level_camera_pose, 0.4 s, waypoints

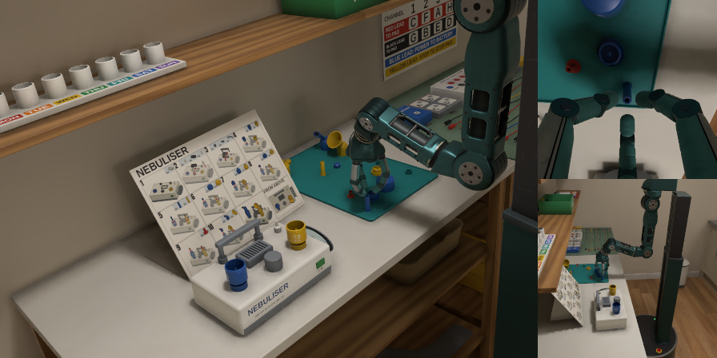R 164 754 1318, 0 100 0, 28 0 -96, 24, tips 0 -21 153, 17 10 153, -18 10 153. Base. Camera 827, -6 47 88, 99 13 0
R541688579500600500528500404024t500500500i500500500m500500500 B500500500

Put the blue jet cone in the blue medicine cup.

R540692579500600500528500404024
